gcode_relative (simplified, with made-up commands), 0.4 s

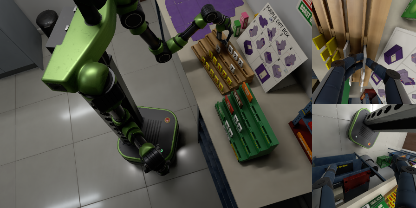R 279 -345 925, -17 46 -87, -52 71 48, 126, tips 0 -75 146, 12 74 147, -12 74 147. L 542 403 992, 21 -18 -96, 83 55 8, 1, tips 0 10 145, 12 -8 147, -12 -8 146. Base. Camera 497 -622 2210, -22 41 -89, 97 19 -15

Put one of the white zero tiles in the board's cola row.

T2 G91 G1 X-0.9 Y-5.0 Z27.1 A0.0 B0.0 C0.0 S0.0
